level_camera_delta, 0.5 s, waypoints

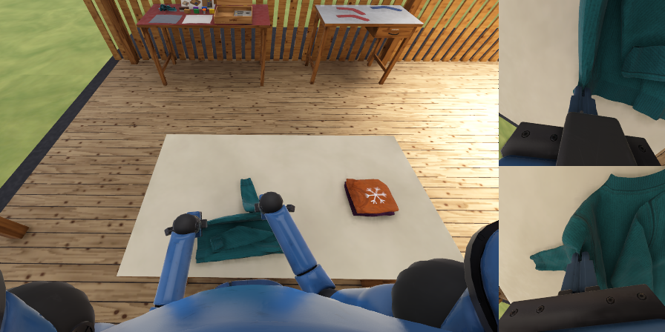R 64 810 347, -3 95 31, 9 31 -95, 3. L -215 846 293, -3 94 34, 9 35 -93, 2. Base. Head -3 54. Camera 910, 0 81 58, 100 0 0

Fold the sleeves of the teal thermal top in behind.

R503502461519480504498 L501494483523500502498 B500500500
